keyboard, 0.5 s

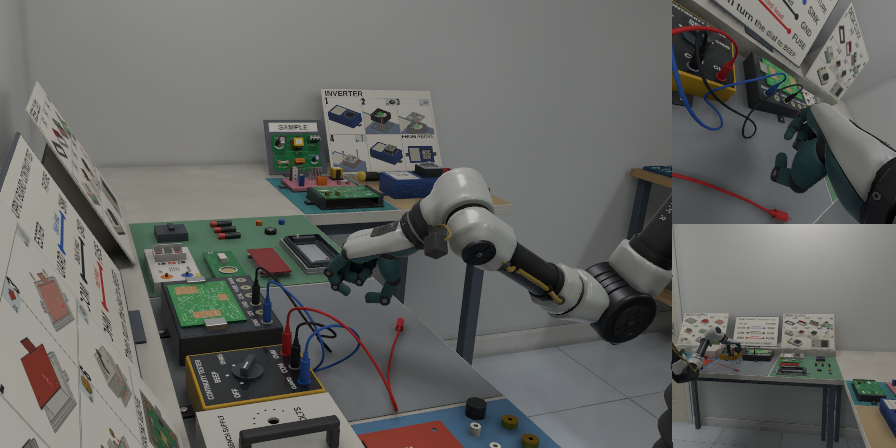R 54 399 926, -14 97 19, -96 -18 20, 11, tips 17 28 107, 18 65 108, 7 43 74, -10 41 66, -21 39 60. Base. Camera 1328, 2 29 96, 100 -6 0

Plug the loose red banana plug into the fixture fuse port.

> d60 f27 w56 i28 l12
